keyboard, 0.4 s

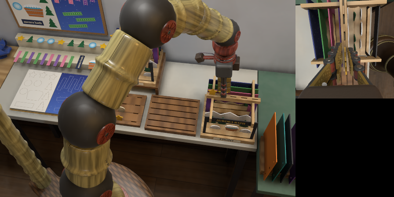R 211 994 751, 10 100 -2, -19 0 -98, 13. Base. Camera 1172, -5 81 59, 100 6 0

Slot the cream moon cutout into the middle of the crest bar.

> a2 r24 w1
